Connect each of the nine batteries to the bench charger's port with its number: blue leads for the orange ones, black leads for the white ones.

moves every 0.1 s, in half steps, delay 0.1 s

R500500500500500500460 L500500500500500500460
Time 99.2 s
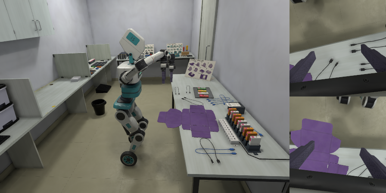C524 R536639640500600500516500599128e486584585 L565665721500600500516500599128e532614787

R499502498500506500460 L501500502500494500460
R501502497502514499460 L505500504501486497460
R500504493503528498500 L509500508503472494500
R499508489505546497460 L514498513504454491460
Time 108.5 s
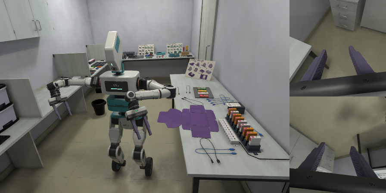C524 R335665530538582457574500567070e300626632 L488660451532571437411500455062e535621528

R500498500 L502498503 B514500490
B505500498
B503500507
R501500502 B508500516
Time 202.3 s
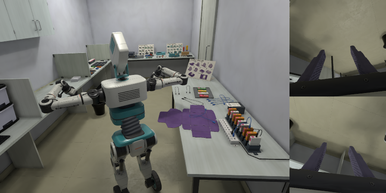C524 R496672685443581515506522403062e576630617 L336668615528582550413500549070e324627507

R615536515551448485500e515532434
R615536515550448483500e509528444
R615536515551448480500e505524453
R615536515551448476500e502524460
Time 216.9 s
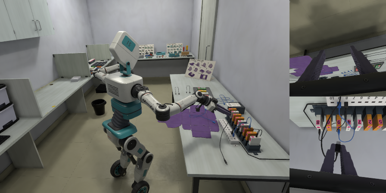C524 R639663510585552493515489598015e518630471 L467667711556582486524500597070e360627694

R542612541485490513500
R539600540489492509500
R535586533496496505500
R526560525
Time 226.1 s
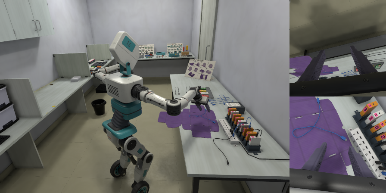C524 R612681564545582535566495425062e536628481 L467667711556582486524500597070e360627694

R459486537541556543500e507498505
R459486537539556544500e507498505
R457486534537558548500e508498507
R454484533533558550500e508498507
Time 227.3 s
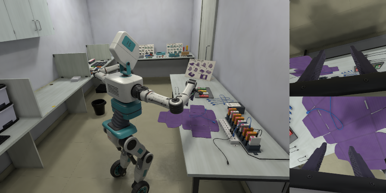C524 R584671584508585553422538450062e540627485 L467668711556582486524500597070e360627694

R457486522507550553500
R463488516505544545500
R474490510503532533500
R485494506500518521500
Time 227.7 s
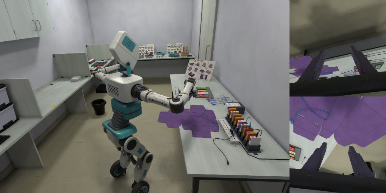C524 R575668588496583556401507484062e541626486 L467668711556582486524500597070e360627694

R493498504501508511500
hold
hold
hold
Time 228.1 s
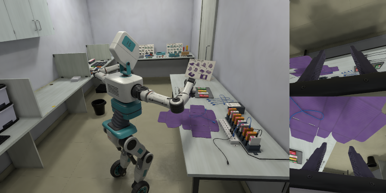C524 R573668589494582557401500490062e541626486 L467668711556582486524500597070e360627694

hold
hold
R499500498
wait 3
B504500495
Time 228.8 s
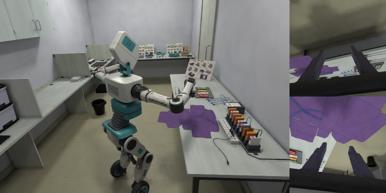C524 R573668589494582557401500490062e541626486 L467668711556582486524500597070e360627694

B517500482
R503502501 B533499465
R505506501 L508504502 B543498454
R504504500 B545498452
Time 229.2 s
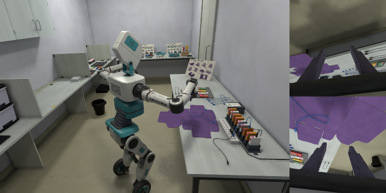C524 R581668585498582557400500497062e541626485 L484667715555581482531500595070e372627703

B538499460
B523499475
L496498500
R496498500 L492496498
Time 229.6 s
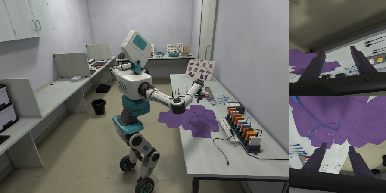C524 R593668579504582557400499507062e542626483 L510668718552582476541500591070e401627720

hold
hold
hold
hold
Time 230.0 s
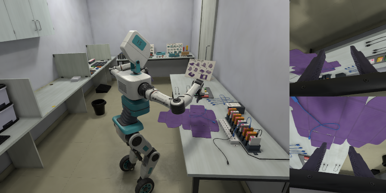C524 R591668579504582557400500507062e542626483 L508668718553582477541500591070e399627719

hold
hold
R504504486
R506510471
R513518446
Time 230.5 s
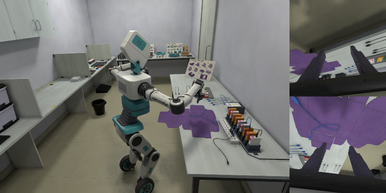C524 R592669576504582557400500507062e540626482 L508668718553582477541500591070e400627719

R519526425498500501500
R524532401490500503500
R525538387481502504500
R527542378467504507500
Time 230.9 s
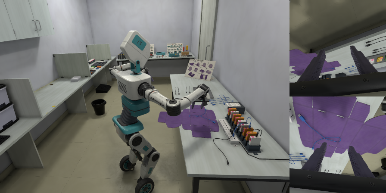C524 R596675559503585553400499507062e535627479 L508668718553582477541500591070e400627719

R525542375456504511500
R526542372448504514500
R526542372442506512500
R525540370440506511500
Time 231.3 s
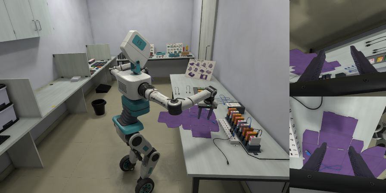C524 R603685527495598518401493512062e539626481 L508668718553582477541500591070e400627719

R527538369440506511500
R527536369440506509500
R527534369439506507500
R527532369439506507500
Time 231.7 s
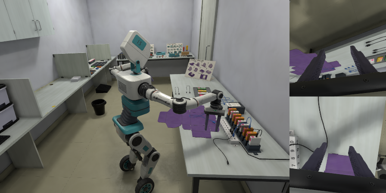C524 R608692502488597481402492519062e545627485 L508668718553582477541500591070e400627719

R528530371439504507500e538508531
R529530373443502505500e537508532
R531528376450502501500
R528524392463502500500
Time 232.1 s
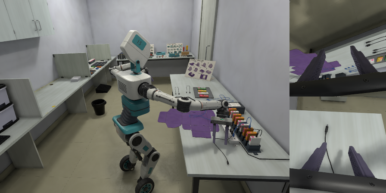C524 R613699474482581444403496525062e553630492 L508668718553582477541500591070e400627719

R524522410475500501500
R519518436
R513512463
R509504483498498497500
